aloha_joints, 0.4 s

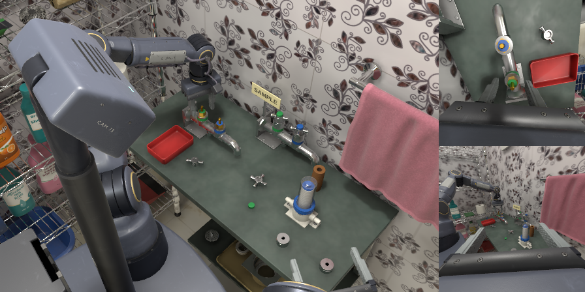R joints 49 4 -2 134 60 88 26, 310 -209 293, 45 89 -7, 89 -44 6, 110. L joints 60 44 55 85 122 -71 -91, 474 439 107, 0 0 -100, -99 14 0, 54. Torso joints 499. Base. Camera -113 -440 1123, 39 53 -75, 80 -60 0
[1.046, 0.763, 0.960, 1.488, 2.126, -1.245, -1.592, 0.49, 0.854, 0.064, -0.029, 2.330, 1.042, 1.534, 0.460, 1.00, 0.499, 0.000, 0.000, 0.000]

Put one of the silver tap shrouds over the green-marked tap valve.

[1.040, 0.592, 1.011, 1.634, 2.224, -1.197, -1.284, 0.49, 0.853, 0.065, -0.029, 2.330, 1.042, 1.534, 0.460, 1.00, 0.499, 0.000, 0.000, 0.000]
